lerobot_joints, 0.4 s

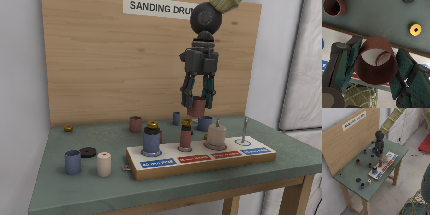R joints 150 28 8 122 -48 -39 57, 617 -305 1015, 1 1 -100, -40 -91 -1, 51. Torso joints 672. Camera 198 245 1180, 69 -67 -27, -68 -73 5
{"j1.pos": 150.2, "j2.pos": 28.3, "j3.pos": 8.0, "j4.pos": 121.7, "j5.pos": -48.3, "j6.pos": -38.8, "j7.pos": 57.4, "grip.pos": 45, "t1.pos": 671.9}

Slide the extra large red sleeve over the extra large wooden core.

{"j1.pos": 155.3, "j2.pos": 31.4, "j3.pos": 3.5, "j4.pos": 125.3, "j5.pos": -50.6, "j6.pos": -40.1, "j7.pos": 56.1, "grip.pos": 43, "t1.pos": 671.9}
